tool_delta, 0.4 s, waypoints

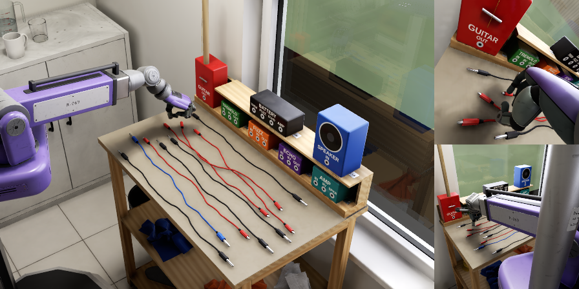R -134 1157 1678, -1 100 3, 99 0 16, 6, tips 17 30 104, 18 65 105, 7 36 87, -9 31 79, -18 32 70. Base. Camera 2053, 0 61 80, 100 0 0

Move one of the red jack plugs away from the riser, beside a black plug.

R507502531500501501498t500501500i500499500m500500500r500500499l500500500
